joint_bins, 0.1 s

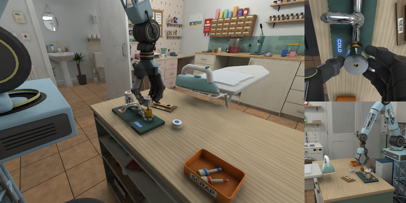R joints -7 20 -5 135 4 26 1, 504 21 138, 0 0 -100, 100 -4 0, 47, tips 0 -35 176, 30 29 178, 0 36 179, -30 29 178. Torso joints 476. Camera 129 -455 386, 59 70 -40, 76 -65 -1

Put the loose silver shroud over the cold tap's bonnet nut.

129 132 129 128 129 124 127 53 128 128 128 128 128 128 128 128 128 128 128 128 128
